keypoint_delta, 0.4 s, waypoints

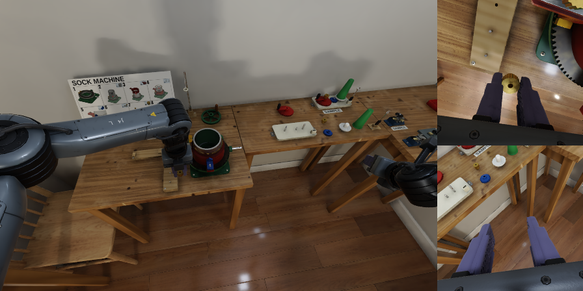R 486 486 298, 35 67 65, 88 0 -47, 45. L -144 614 341, -7 100 -5, 97 8 24, 23. Base. Camera 715, 0 80 60, 100 0 0

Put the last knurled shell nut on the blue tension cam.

R500500500 L570462510469498493517500495 B500500500
